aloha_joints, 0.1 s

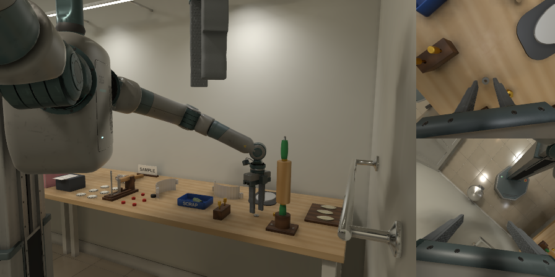R joints 5 111 29 130 -52 100 -132, 327 -407 528, 0 0 -100, 0 100 0, 128. L joints 71 48 -98 66 -93 65 141, 665 459 32, 0 0 -100, 85 52 0, 45. Torso joints 786. Base. Camera 280 -780 491, 13 98 -11, 99 -14 0
[1.247, 0.830, -1.714, 1.154, -1.623, 1.134, 2.469, 0.35, 0.087, 1.938, 0.499, 2.270, -0.904, 1.740, -2.305, 1.00, 0.786, 0.000, 0.000, 0.000]

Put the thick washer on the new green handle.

[1.234, 0.819, -1.714, 1.136, -1.623, 1.122, 2.464, 0.35, 0.087, 1.938, 0.500, 2.270, -0.904, 1.740, -2.305, 1.00, 0.786, 0.000, 0.000, 0.000]
